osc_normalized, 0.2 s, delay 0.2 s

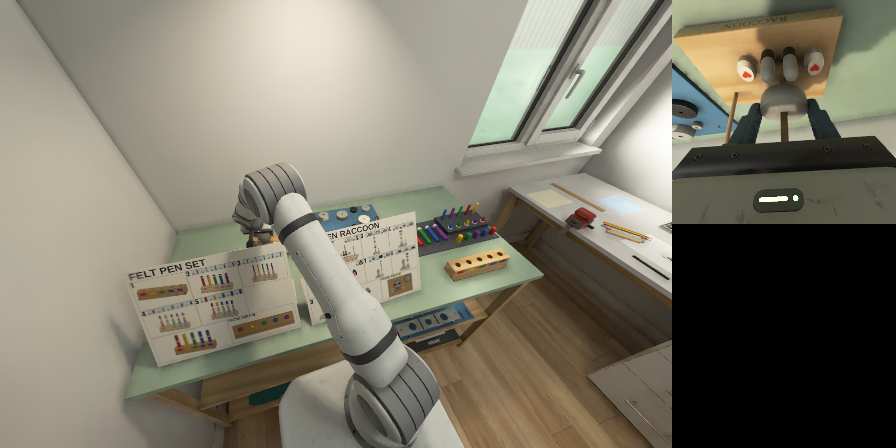R 738 211 78, 46 -10 -88, 20 98 -1, 56. Base. Camera 2 124 755, 70 -23 -68, -31 -95 0

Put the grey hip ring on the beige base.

[0.001, 0.000, -0.037, 0.000, 0.000, 0.000, -0.30, 0.000, 0.000, 0.000]
